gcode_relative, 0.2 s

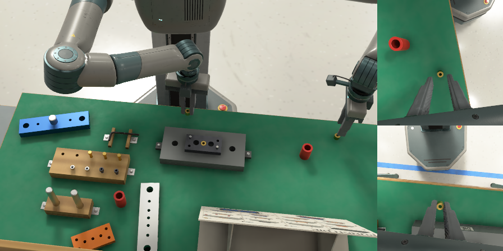R 383 18 897, 0 0 -100, 19 98 0, 16. L 475 499 917, 0 0 -100, -97 22 0, 34. Base. Camera 1268 0 2117, -56 1 -83, 2 100 0

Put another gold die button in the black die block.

T1 G91 G1 X25.4 Y4.8 Z27.5 A-0.3 B-0.1 C8.0 S0.0
